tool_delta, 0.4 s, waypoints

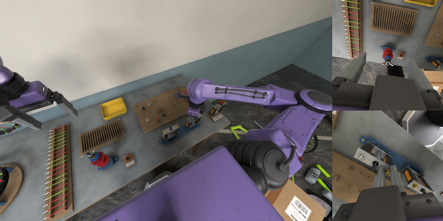R 128 500 304, 0 100 -1, -30 -1 -95, 16. L -357 307 186, 0 100 0, 89 0 45, 94. Base. Head -27 55. Camera 619, 0 82 58, 100 0 0

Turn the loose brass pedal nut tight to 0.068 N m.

R500500500500500502484 L500500500 B500500500
